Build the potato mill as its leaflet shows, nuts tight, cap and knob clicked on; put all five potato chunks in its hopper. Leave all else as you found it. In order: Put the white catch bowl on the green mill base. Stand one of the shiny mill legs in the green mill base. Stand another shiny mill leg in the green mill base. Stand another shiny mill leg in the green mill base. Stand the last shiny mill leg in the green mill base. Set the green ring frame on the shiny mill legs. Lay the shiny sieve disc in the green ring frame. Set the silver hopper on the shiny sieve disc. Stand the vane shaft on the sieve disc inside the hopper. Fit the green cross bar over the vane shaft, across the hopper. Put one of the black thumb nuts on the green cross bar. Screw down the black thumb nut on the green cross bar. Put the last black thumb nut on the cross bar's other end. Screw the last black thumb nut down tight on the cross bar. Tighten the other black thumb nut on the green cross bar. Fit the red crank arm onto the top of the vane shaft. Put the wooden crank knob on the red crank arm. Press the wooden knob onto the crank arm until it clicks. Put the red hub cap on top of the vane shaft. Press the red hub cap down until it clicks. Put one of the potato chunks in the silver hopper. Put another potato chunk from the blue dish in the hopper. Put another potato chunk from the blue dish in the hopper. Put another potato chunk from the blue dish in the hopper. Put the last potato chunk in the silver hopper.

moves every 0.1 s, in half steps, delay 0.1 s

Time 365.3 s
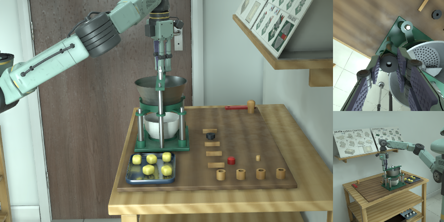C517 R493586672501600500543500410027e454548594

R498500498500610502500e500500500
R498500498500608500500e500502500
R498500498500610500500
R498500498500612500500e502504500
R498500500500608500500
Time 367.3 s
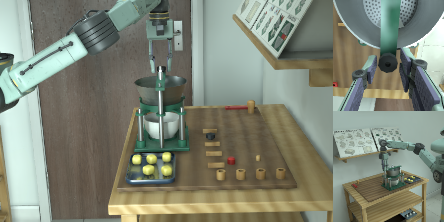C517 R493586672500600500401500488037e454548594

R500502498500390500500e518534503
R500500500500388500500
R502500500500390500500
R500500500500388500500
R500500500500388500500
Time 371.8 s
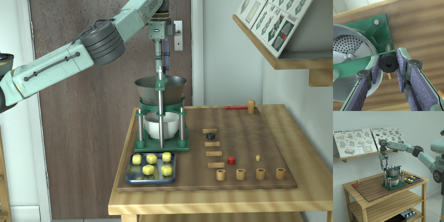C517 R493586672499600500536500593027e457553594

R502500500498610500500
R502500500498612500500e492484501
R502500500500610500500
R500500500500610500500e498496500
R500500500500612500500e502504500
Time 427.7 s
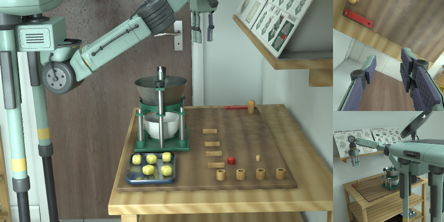C517 R533573732500600500410500456040e492544657

B505507500
B502503500
B500503500
B500507500
B500512500
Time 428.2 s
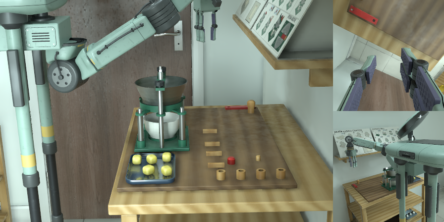C517 R535573735500600500410500456040e495544661

B500516500
B500519500
B500522501
B500526501
B500530500
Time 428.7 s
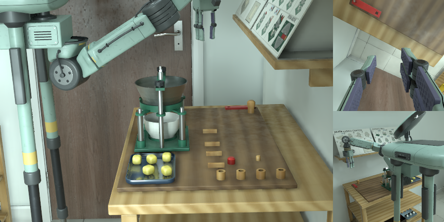C517 R535573744500600500410500455040e495544670

B500533500
B501535500
B501537501
B500540501
B500541501
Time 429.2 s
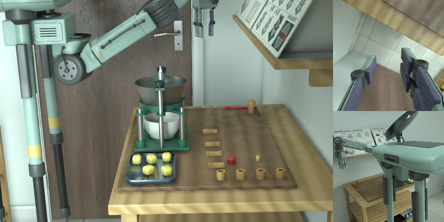C517 R535573762500600500411500455040e495544688

B500543500
B500544500
B500545500
B501545501
B501545501
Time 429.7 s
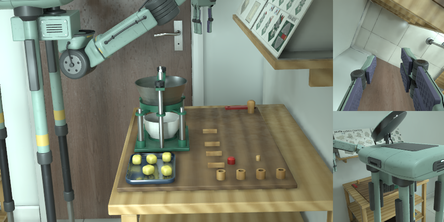C517 R536573786500600500411500455040e495544711

B500545501
B500544501
B500544501
B500543500
B500541500
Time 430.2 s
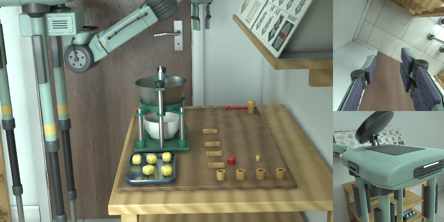C517 R536573810500600500411500455040e496544735

B500538500
B500534501
B501532501
B501530500
B500527500
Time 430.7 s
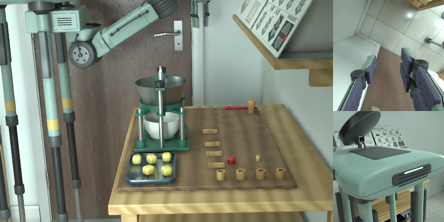C517 R536573830500600500411500455040e496544755

B500523500
B500520501
B500516500
B500512500
B500507500
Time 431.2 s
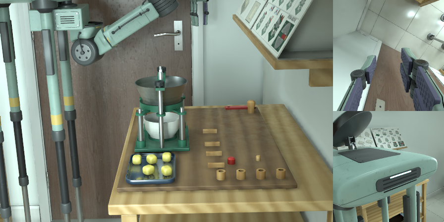C517 R536573842500600500411500455040e496544767

B500504500
hold
hold
R499510478500476500500
R501522452500450500500
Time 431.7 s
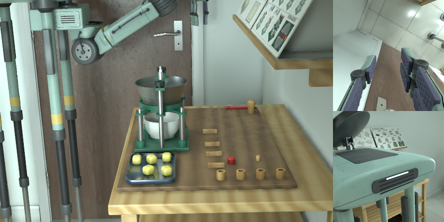C517 R536573844500600500411500455040e496544769

R503534428500426500500
R501540416500412500500
R502544406500402500500
R502544406500400500500e487544417
R502544408498402502500e477534420
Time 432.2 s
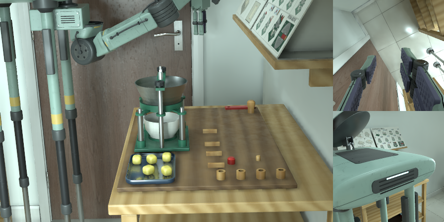C517 R536582825501600500460501409040e496554750

R500544408498400502500e467518424
R502542408500400500500e463518425
R502544406500398500500e457516427
R502544408500400500500e450508433
R500544408498400500500e454518437
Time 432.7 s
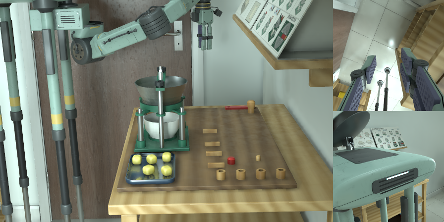C517 R537594800500600501548500412039e487560729

R500542408498400500500e454518443
R502544404498398500500e451518445
R502542408500402500500e449514451
R502542408500400500500e453520455
R502544406498400500500e451514459
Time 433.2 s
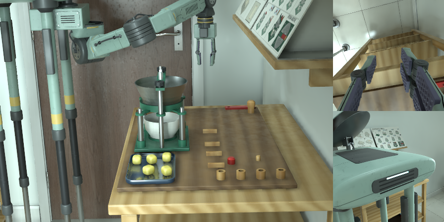C517 R537606775500600500599500485039e474565714

R500546406498398500500e454526461
R500544408500400500500e458532465
R502544406500398500500e456520469
R502544404498398500500e460520473
R502544406498398500500e465532476
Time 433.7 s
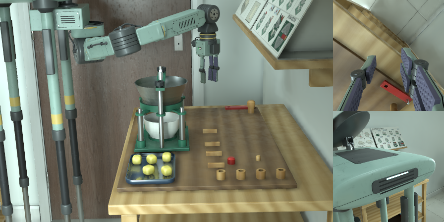C517 R538618751500600501572500569039e461571703

R502544412500404500500
R501540422500416498500
R499538450498444498500
R499534478498472500500
R500520494
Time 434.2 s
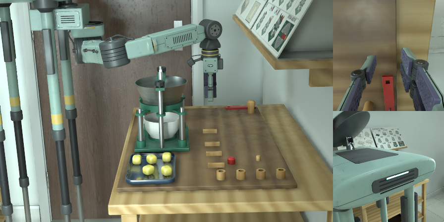C517 R538629730500600501504499600040e454580698

R500506498500498500500
hold
hold
R520506501
R538512500498500500500
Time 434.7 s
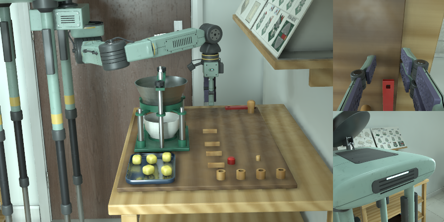C517 R538631729500600500499500600040e453582698

R550516501
R550516501
R544514501
R534512500
R526510500
